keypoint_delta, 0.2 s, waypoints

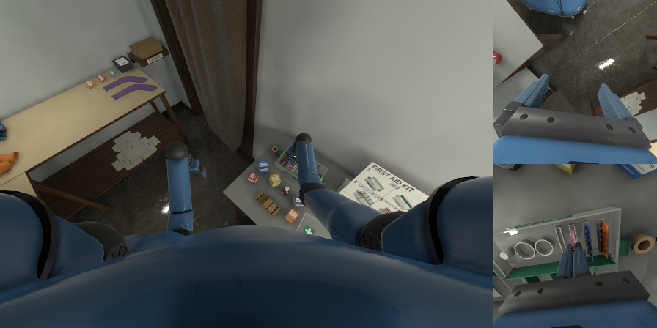R 277 875 473, 0 100 0, -74 0 67, 5. L -259 742 333, -1 100 4, -100 -1 -3, 94. Base. Camera 938, 0 88 47, 100 0 0

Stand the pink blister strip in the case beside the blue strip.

R500508500503500497497500503 L500500499 B500500500
